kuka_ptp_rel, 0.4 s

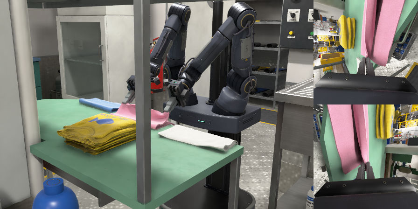R joints -64 42 -57 127 -6 -23 -69, 524 -106 914, 83 9 -56, 55 6 83, 4. L joints -15 29 13 129 -122 50 40, 499 111 913, 82 9 -56, -56 -5 -83, 3. Torso joints 436. Base. Camera 1456 910 1267, -72 -65 -26, -67 75 0

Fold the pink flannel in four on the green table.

R: PTP_REL {A1 2.15, A2 4.87, A3 1.65, A4 5.23, A5 1.98, A6 -13.83, A7 0.56}
R: GRIP(0.0)
L: PTP_REL {A1 -0.85, A2 5.49, A3 0.08, A4 4.65, A5 -8.20, A6 10.58, A7 11.04}
L: GRIP(0.8)
